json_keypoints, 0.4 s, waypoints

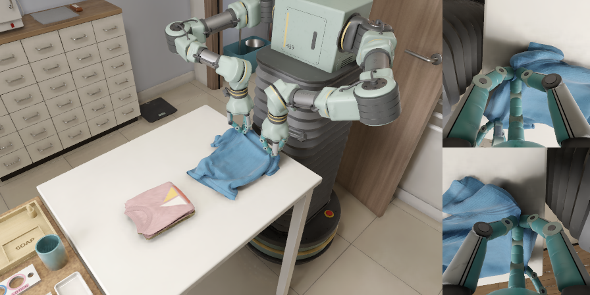R 352 -29 889, -8 6 -100, -77 63 10, 2, tips 0 -5 147, 8 7 147, -8 7 147. L 359 130 885, -8 -6 -100, 70 70 -10, 2, tips 0 7 147, 8 -6 148, -8 -6 147. Base. Camera 1070 662 1642, -51 -57 -65, -74 67 0
{"right": {"points": [360.9, -36.0, 1008.0, 360.0, -36.2, 887.5, 343.3, -22.5, 889.6], "thumb": [0.0, -5.4, 146.6], "index": [7.7, 7.3, 147.2], "middle": [-7.7, 7.1, 147.2]}, "left": {"points": [369.2, 136.3, 1004.6, 367.0, 137.4, 884.1, 351.5, 121.8, 886.3], "thumb": [0.0, 7.5, 146.7], "index": [7.5, -5.9, 148.3], "middle": [-8.3, -5.6, 146.6]}, "base": [0.0, 0.0, 0.000]}

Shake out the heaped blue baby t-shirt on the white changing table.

{"right": {"points": [356.8, -36.5, 1003.2, 366.4, -46.7, 881.1, 325.2, -13.7, 886.6], "thumb": [0.0, 21.1, 128.5], "index": [-23.2, -13.1, 119.6], "middle": [22.6, -13.3, 119.9]}, "left": {"points": [364.8, 137.5, 1000.8, 373.0, 150.1, 878.8, 335.3, 112.7, 884.1], "thumb": [0.0, -18.0, 129.4], "index": [-25.8, 14.7, 118.4], "middle": [23.1, 13.5, 119.9]}, "base": [0.2, 0.0, 0.000]}
